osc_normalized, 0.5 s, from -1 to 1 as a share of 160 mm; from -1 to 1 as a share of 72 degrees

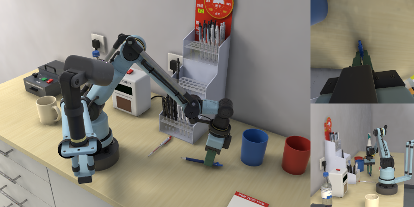R 374 -113 922, -15 8 -99, -44 -90 0, 11. Camera 66 -976 1669, 13 86 -50, 99 -16 -2

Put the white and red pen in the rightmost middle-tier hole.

[0.045, 0.246, 0.558, 0.056, -0.255, 0.153, 1.00]
